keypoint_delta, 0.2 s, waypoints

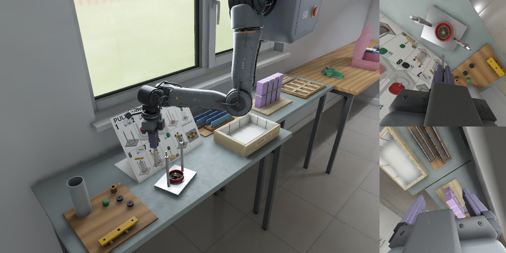R 290 445 1514, 0 100 0, -36 0 93, 94. L -154 616 914, -1 100 -1, -24 -1 -97, 7. Base. Camera 799, -1 51 86, 100 2 0

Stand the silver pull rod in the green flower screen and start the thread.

R500500500500499500500499500 L549502498510500508493500495
